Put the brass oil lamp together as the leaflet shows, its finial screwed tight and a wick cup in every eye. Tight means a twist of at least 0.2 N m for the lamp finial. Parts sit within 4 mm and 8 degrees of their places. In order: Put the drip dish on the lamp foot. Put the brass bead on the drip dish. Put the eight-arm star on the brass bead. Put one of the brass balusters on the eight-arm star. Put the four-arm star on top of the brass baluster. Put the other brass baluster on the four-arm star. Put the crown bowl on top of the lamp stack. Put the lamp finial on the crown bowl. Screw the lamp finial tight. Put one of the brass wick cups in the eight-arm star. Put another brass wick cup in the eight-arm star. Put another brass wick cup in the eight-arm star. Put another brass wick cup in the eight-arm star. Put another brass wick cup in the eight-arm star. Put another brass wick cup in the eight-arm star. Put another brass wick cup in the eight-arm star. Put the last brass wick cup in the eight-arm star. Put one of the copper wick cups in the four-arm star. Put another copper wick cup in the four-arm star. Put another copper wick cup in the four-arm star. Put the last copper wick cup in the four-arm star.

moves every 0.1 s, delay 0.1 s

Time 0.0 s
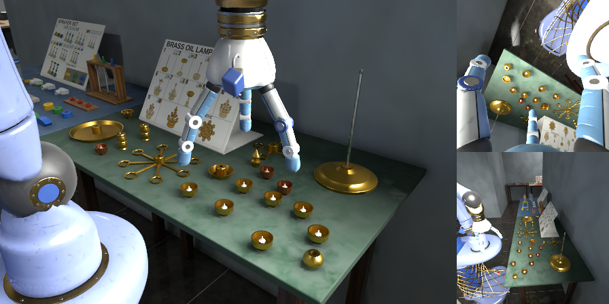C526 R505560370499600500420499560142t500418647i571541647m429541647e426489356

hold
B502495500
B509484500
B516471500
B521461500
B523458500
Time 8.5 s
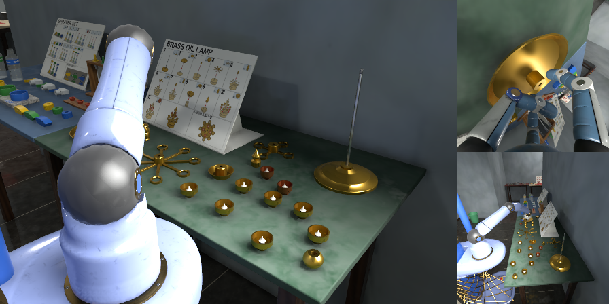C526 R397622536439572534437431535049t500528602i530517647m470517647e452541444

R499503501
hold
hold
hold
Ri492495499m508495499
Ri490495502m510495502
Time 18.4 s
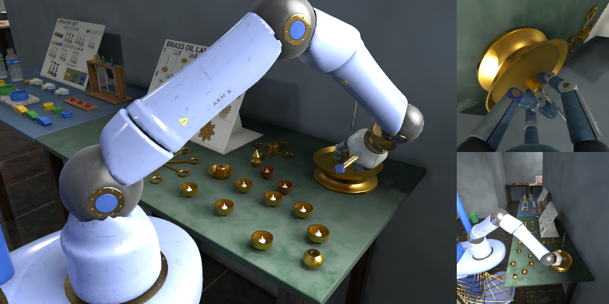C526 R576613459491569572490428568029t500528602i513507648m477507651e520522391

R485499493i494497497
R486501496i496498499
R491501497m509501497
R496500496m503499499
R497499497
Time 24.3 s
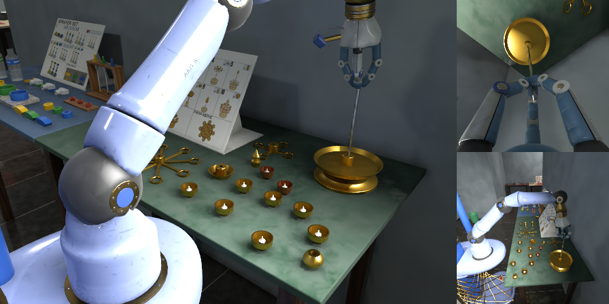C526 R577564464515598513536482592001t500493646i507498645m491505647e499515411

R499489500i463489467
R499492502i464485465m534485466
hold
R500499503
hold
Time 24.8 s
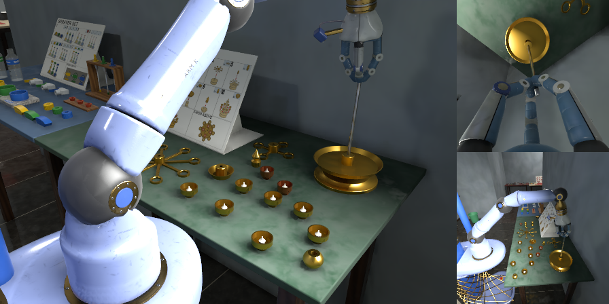C526 R577561463516598513536482592000t500495645i507499645m493499645e500515411

Rm536484465
R500500502
R498499498t500501502i496503502m504503502
R496499492
R492501481t500501501i496502500m504502500
R488503469500499500500t500514492i478491486m523490486
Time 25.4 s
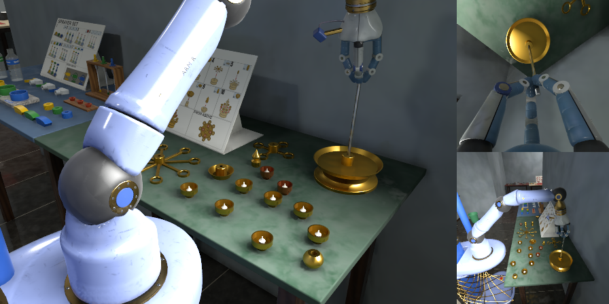C526 R576560462516598514536481592001t500494647i509502648m491502648e498513410

R490502474501499500500t500524483i466484472m534483472
Rt500532474i459479458m541479457
Rt500531475i461479459m539478458
Rt500530476
Rt500527479i464480464m536479463
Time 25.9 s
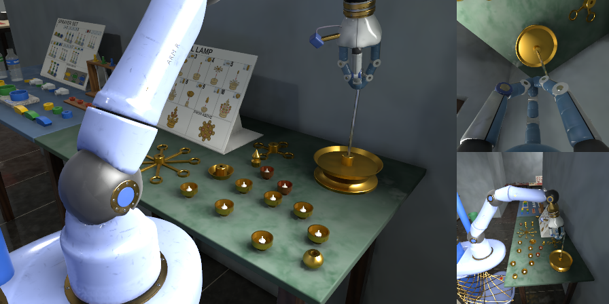C526 R572561453516598515535480592000t500496645i506503647m495503647e491505403

R500500499t500521485i470483474m530483473
R498503495t500515489i477488482m523487481
R496506488501499500500t500509494i484492489m516492489
R493510479502498500500t500502498i493498496m507497496
R490514469503496499500t500500499i496500498m505499498
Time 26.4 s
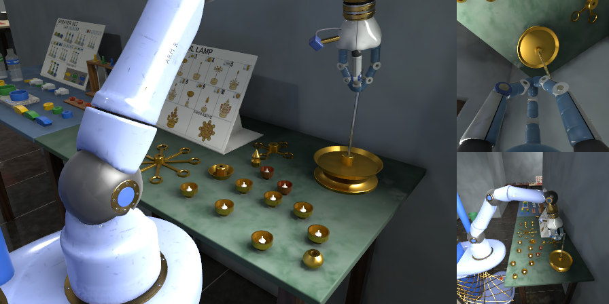C526 R571563450516598515534480592000t500495645i506503647m494503647e490503402

R487519460505492499500m505499497
R485522454508488499500m505499497
R485523452509486500500
R485523452510485500500
R485524452511484501500
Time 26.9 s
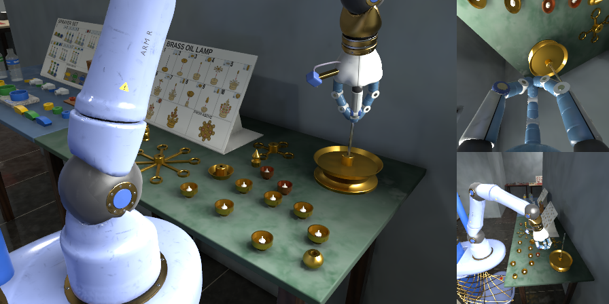C526 R564573430514595529518468593000t500493645i507504647m493504647e481493384

R485525451511484502500
R485526451510483502500
R485527452510483502500
R485529451511483503500
R484531451511482505500
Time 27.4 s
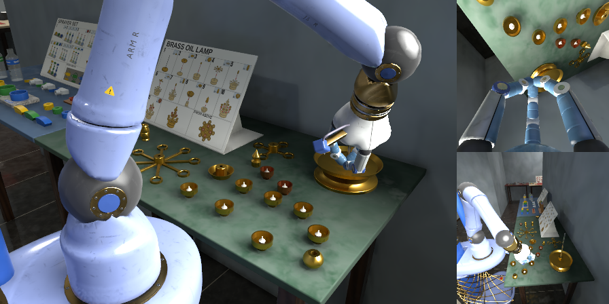C526 R556587404501586551493450586000t500493645i507504647m493504647e484492374

R484533452511482505500
R484534456510483505500
R485535463507487504500e541525489
R487534472505491503500
R489531484502494502500
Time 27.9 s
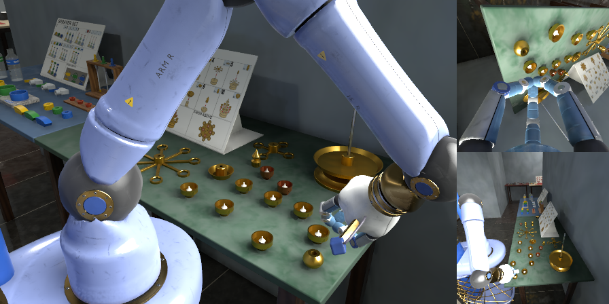C526 R547604381478574564474433569000t500493645i507504647m493504647e506503367

R493526493501496501500
R496518499
R498510501
R499504501
hold
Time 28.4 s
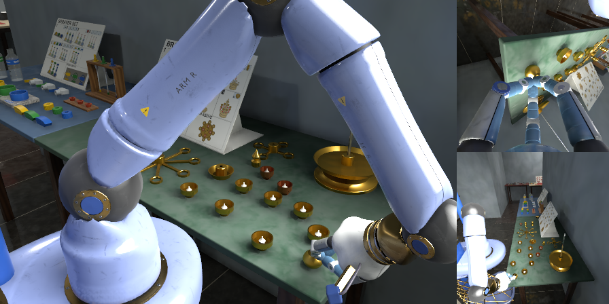C526 R543615377473571564471430565000t500493645i507504647m493504647e514509365

hold
Rt500499500i497500498m504499498
Rt500516486i510507500m490507500
Rt500528474
Rt500527473i510506500m490506500
Rt500520473i511506499m489505499
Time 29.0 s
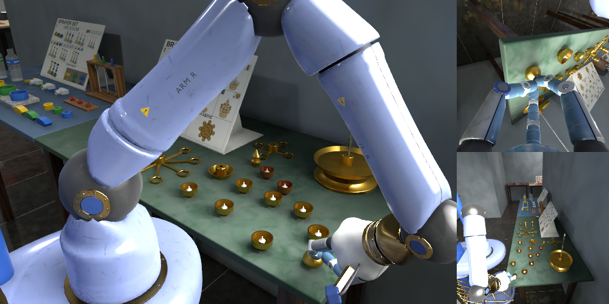C526 R543616377473572564471430566009t500507634i513509647m488509647e514510365

Rt500511483i512506500m488506500
Rt500505486i513507500m488506500
Ri513507500m487507500
Rt500500494i509504500
Rt500500495
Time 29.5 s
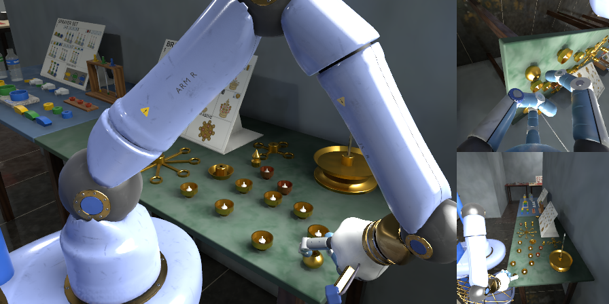C526 R543616377473572564471430566047t500527604i529517647m472517647e514509365

hold
hold
hold
R499503502t500499498
R499507504t500499499
R499512507
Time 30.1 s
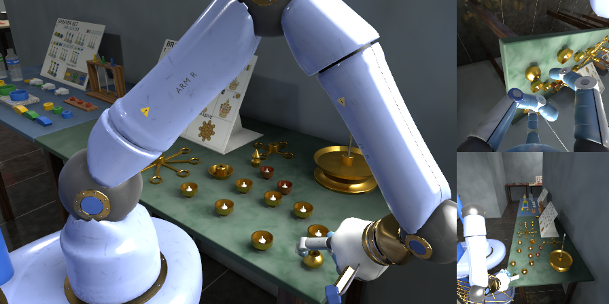C526 R543616377473572564471430566055t500527599i534519647m466520647e514510365

R498516508
R498517507t500501501
R498514505
R498510504t500501502
R499506503t500501502
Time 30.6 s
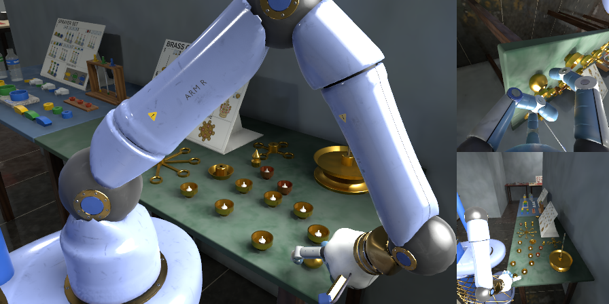C526 R542624381473572564471430566055t500527599i534519647m466520646e518513366

Rt500501502
Rt500500502
Rt500500502
hold
Ri494497500m506496500
Ri496498502m504497502
Ri496498502m504497502
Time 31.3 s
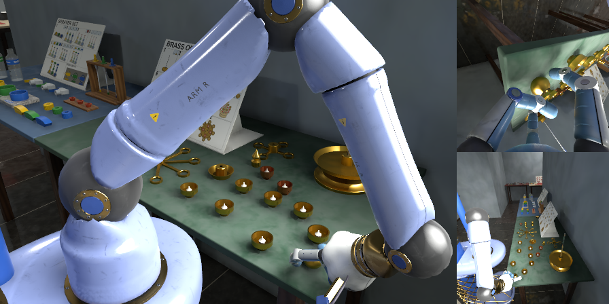C526 R542625381473572564471430566054t500528603i533519647m467519647e519514366

Ri496498502m504498502
Ri495497501m505497501
Ri494497500m506497500
Ri493496500m507496500
Ri493496499m507496499
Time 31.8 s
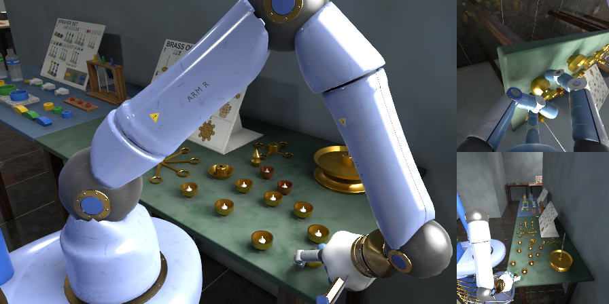C526 R542625381473572564471430566044t500528603i526515649m474515649e519514366

Ri493496499m507496499
Ri492496498m508496498
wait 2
R500495499
R500488500
R500477502i493499498m507499498
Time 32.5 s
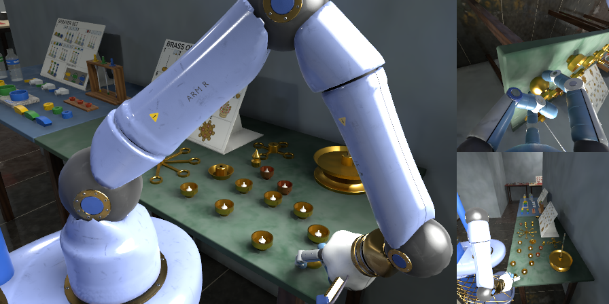C526 R542625381473572564471430566038t500528603i524511649m477511649e518513366

R502466505
R506458514500501501500e477481510
R511454524
R515455533501501500500
R517457536501502500500
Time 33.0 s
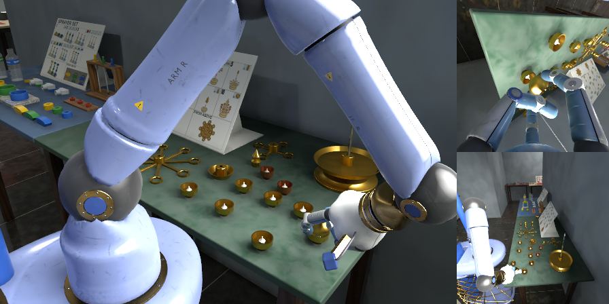C526 R544607387473572564473431567038t500528603i524511649m477511649e507504370

R517458538501502501500
R517459539502502501500
R518459539502502500500
R518459539502503500500
R517459538
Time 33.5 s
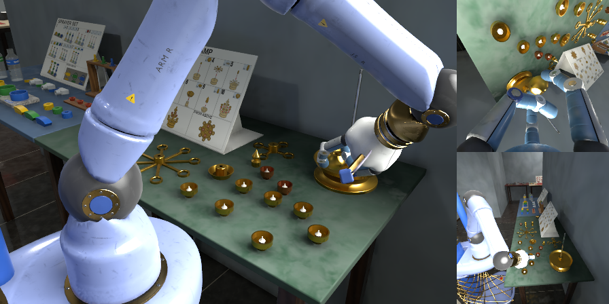C526 R554584407475571565475430567038t500528603i524511649m477511649e499499374

R517458538502503500500
R518458538
R517459538501503500500
R518460539502503500500
R518461541502503500500
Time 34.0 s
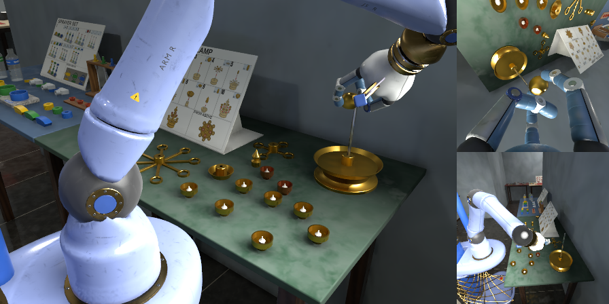C526 R564562428478571567478430568038t500528603i524511649m477511649e498500379

R520466543
R520472545502502500500
R519483543502502500500
R518495539
R514507530
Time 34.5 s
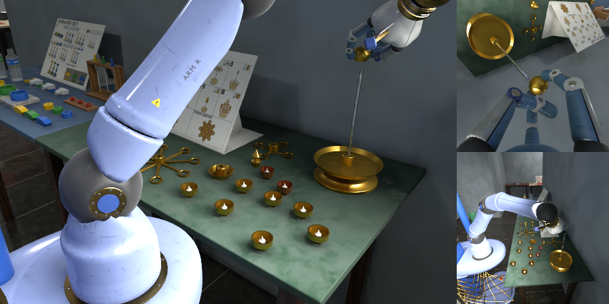C526 R574546451479570568481429568038t500528603i524511649m477511649e508509388

R510514520502501499500
R505513509
R502510503
R501505500
hold
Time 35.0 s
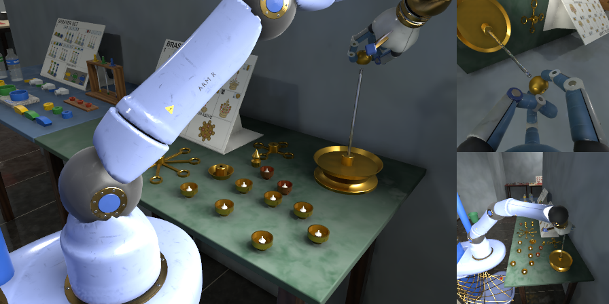C526 R578551460480569569481428567038t500528603i524511649m477511649e513515392

hold
R500500500
hold
hold
hold
hold
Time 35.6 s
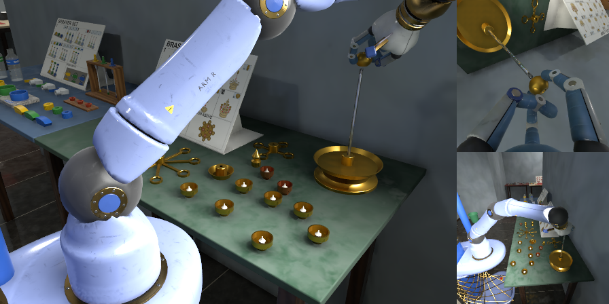C526 R578551460481569570481428567038t500528603i524511649m477511649e513515392

R499500500
hold
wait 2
R500501500
R500503501e499501505
R500506501
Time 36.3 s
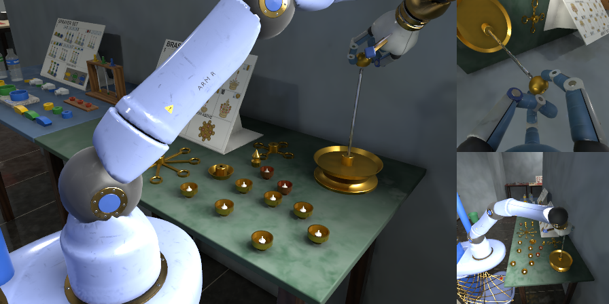C526 R578552461481569570481428567038t500528603i524511649m477511649e513515392

R499508501
R500507499
R500504500
R500502500
hold
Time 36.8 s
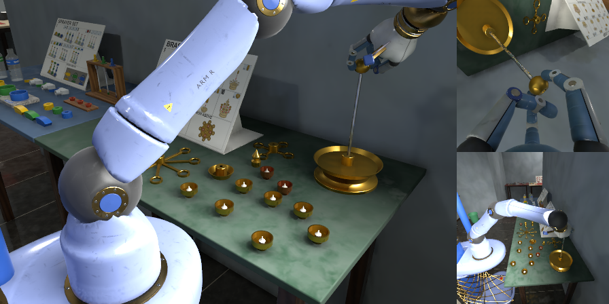C526 R578555461481569570481428567038t500528603i524511649m477511649e513515393

hold
R500504500
R500510500
R500520500
R500530500
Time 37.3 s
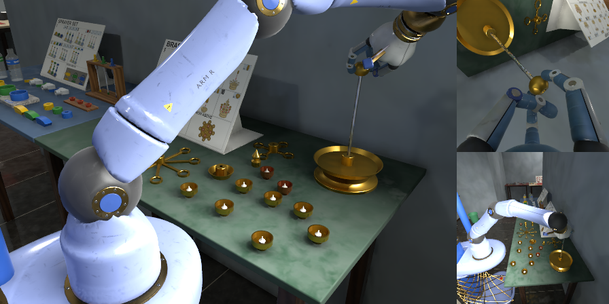C526 R578558461481569570481428567038t500528603i524511649m477511649e512515393

R500539500
R501544500
R501547499
R500548500
R500546500
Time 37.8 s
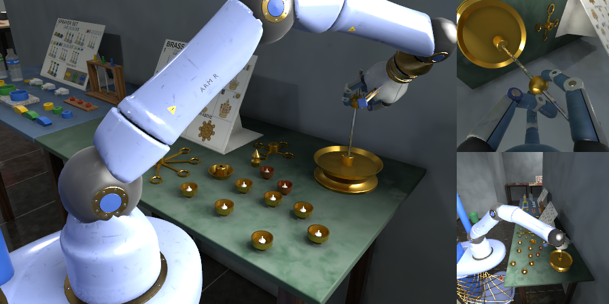C526 R578579461480569570481428566038t500528603i524511649m477511649e514517395

R500544500
R500540499e508513507
R500534499
R500527500
R500520500
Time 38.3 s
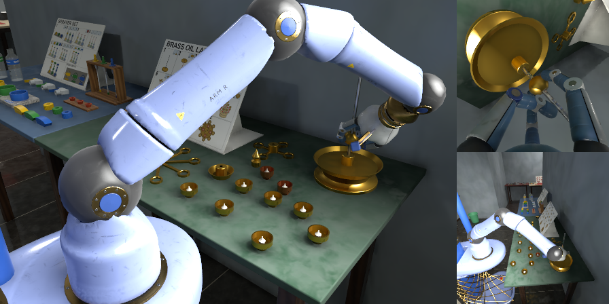C526 R578601461481569570481428567038t500528603i524511649m477510649e519524397

R500513500
R500508500
R500504500
hold
hold
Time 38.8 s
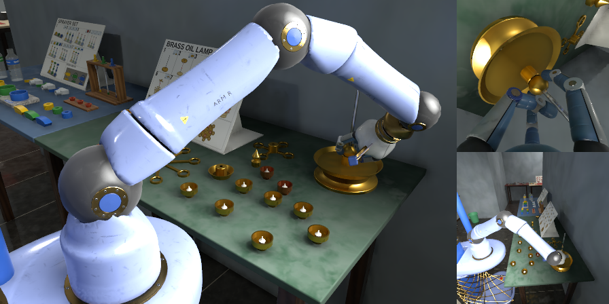C526 R578608461481569570481428567038t500528603i524511649m477510649e521527398

Ri506504500m494504500
Ri506503500m495503500
Rm496503499
Ri505504499m495503499
Rm496504499
Ri503504499m496504499
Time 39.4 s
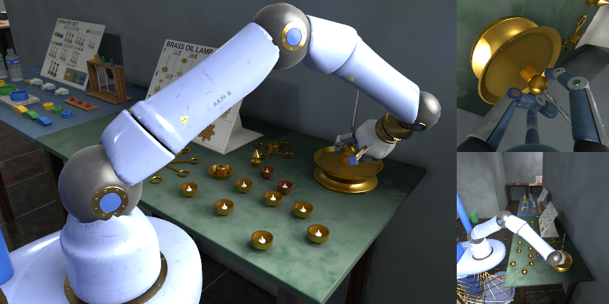C526 R578608461481569570481428567046t500528603i530514649m472514648e521527398

Ri503504499m495504499
Ri502503499m496503499
hold
Ri501501499
hold
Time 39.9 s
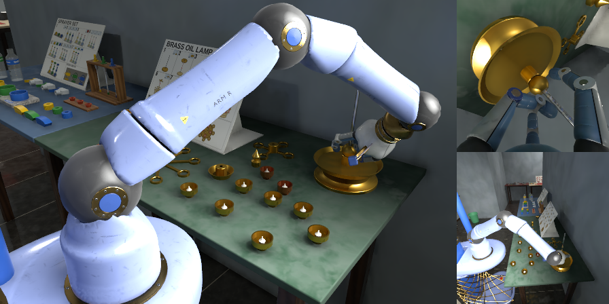C526 R578608461481569569481428567055t500528603i534519647m466519647e521527398

hold
R501496496
R502491491
R504483483
R503477478
R494475478500499500500
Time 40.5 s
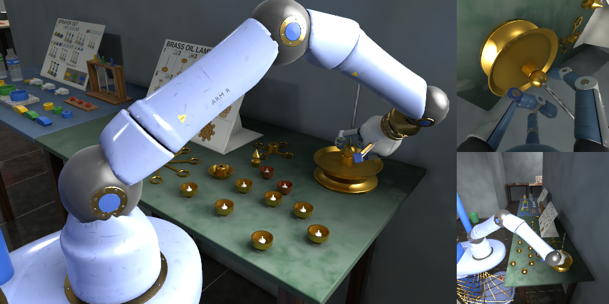C526 R580603456481569570481428567056t500528603i534520647m466519647e520525396

R482477482500498501500
R465481491500495501500
R450486499499492500500
R442492506499488500500
R440497511499486500500
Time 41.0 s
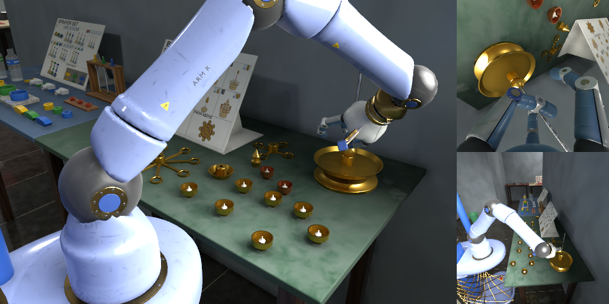C526 R563593450476570568476428565056t500528603i534520647m466519647e510511391

R440502515499484501500e476486507
R439505518499484501500
R440507520499484500500
R441508520499484500500
R442508521499483500500
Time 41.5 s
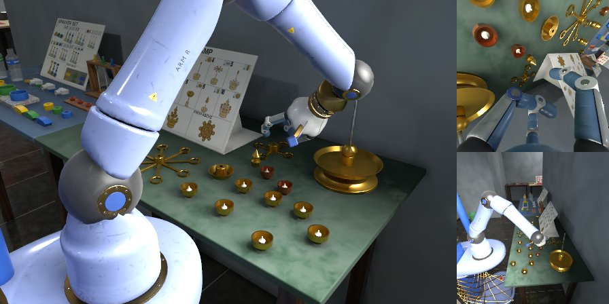C526 R530595458459570558459429557056t500528603i534520647m466519647e498503393

R442508522499484500500
R442509523499484500500
R442509522500484500500
R443509522500484500500
R442509521500485500500e486503518
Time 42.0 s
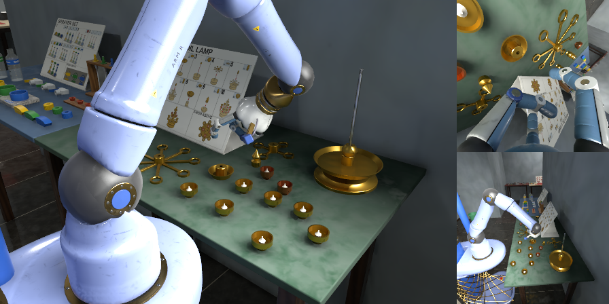C526 R499600470444571543443430543056t500528603i534520647m466519647e491502399

R442509521500486500500
R443510521500486500500
R449512518500489500500
R455515514500493499500
R466517510500496500500
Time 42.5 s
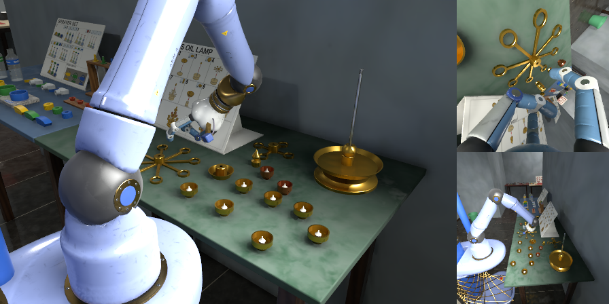C526 R469606480436572528434430528056t500528603i534520647m466519647e484505408

R476518507
R487515505
R494510502
R498505501
hold
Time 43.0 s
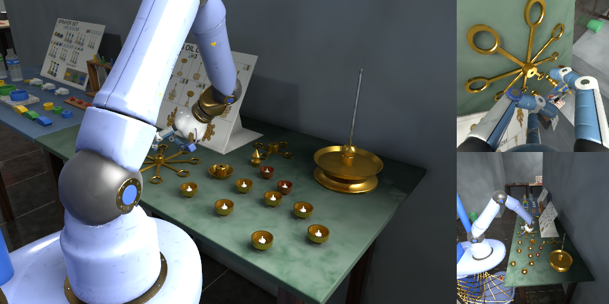C526 R460614482435572526434430527056t500528603i534520647m466519647e483508414

hold
hold
R500503500
R499508500
R497514501
R495518502
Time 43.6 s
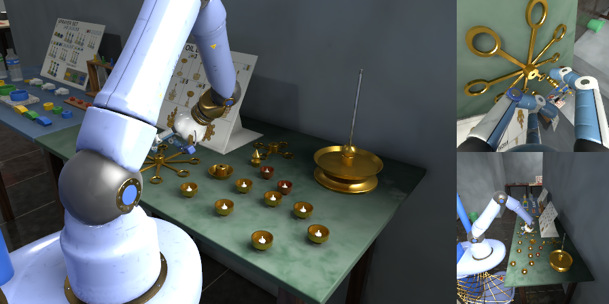C526 R459616482435572526434430527056t500528603i534520647m466519647e484509415

R494518503
R495515503e499508510
R496510501
R497506501
R499503500
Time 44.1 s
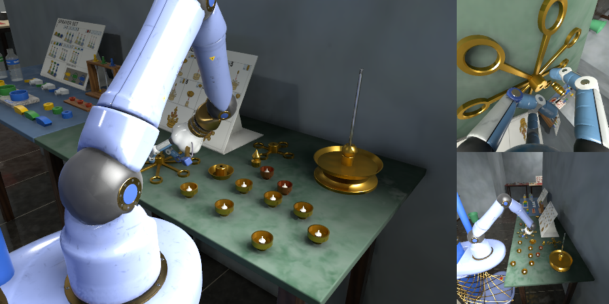C526 R457624484435572526434430527056t500528603i534520647m466519647e485514420

R500501500
hold
hold
Ri492495500m508496500
Ri491495503m509496503
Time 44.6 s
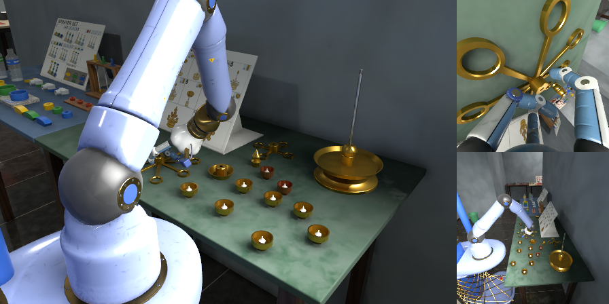C526 R456625484435572526434430527056t500528603i534520647m466519647e485514420

Ri491495503m509495503
Ri490494502m510494502
Ri487492499m513492499
Ri486492497m514492497
Ri484491496m515492496
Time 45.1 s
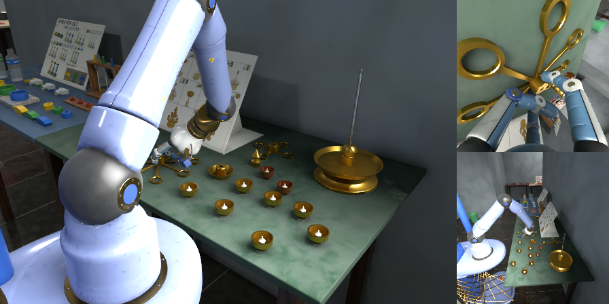C526 R456625484435572526434430527034t500528603i521511650m480511649e485514420

Ri482491494m517491494
Rm517493494
R500502500500500499500i484493493
R501502500i484494493
hold
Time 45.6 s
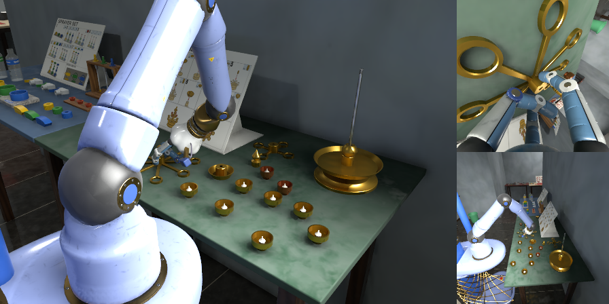C526 R456624484435572526434430527032t500528603i519509650m480509650e485514420

R501501500
R501496500
R501489500
R503476499
R508464498500501500500
R520456495500504500500
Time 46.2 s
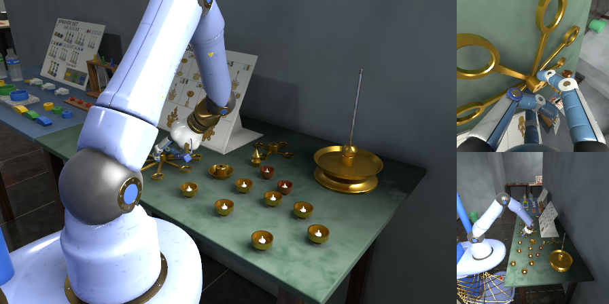C526 R457620484436572526433431527030t500528603i520505649m481505650e483511418

R531453493500508501500
R539454491500511501500
R543457490500513501500
R545459489501515501500
R545461489501515501500
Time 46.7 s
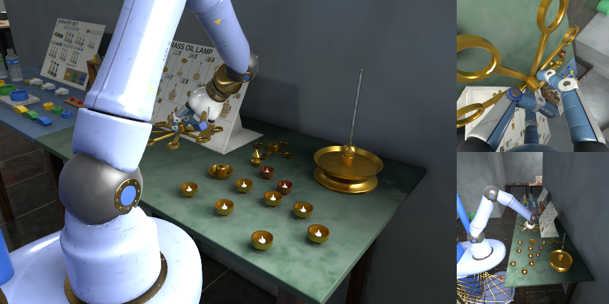C526 R474596480441572536439431537030t500528603i520505649m481504649e481500402

R546462490500515501500
R547462490500515501500
R547463490501515501500
R547464490501514500500
R548465490500514500500
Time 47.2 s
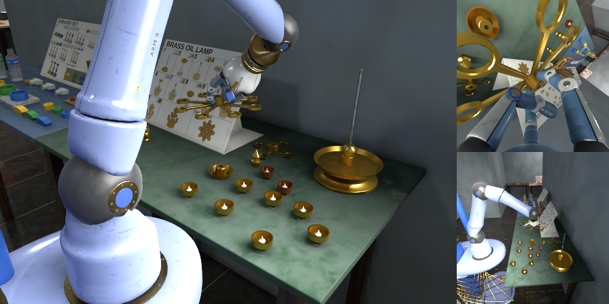C526 R499576475452571552452429552030t500528603i520505649m481504649e479494390

R549465489500515501500
R550466489501515501500
R550467490501514500500
R550469490501514500500
R551471489501514500500
